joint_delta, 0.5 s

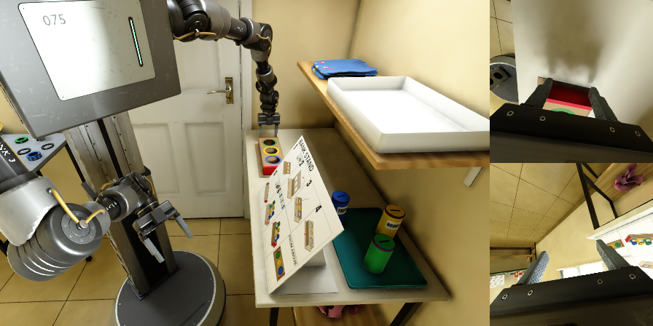R joints 45 -2 -136 105 -14 -109 147, 278 -16 95, 77 5 -64, -7 100 0, 91. L joints -38 77 -55 61 6 22 41, 6 737 42, 6 -5 -100, 68 73 0, 70. Torso joints 928. Base. Camera 741 -204 700, -57 59 -57, 73 69 -1

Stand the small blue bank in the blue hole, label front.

R500500500501500500501500 L338486671429712650847503 B500500500
